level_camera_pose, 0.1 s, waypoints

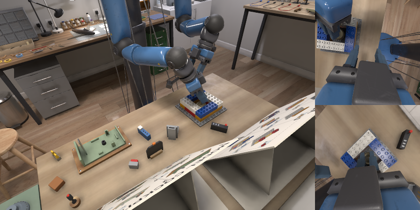R 156 469 562, 50 87 2, 2 1 -100, 15. L 125 428 689, -40 88 -26, -55 0 84, 50. Base. Camera 530, -5 66 75, 100 8 0
R539617391550587502502501400015 L531607422460588474445500584050 B500500500

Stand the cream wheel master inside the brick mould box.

R539618391550587502502500400029
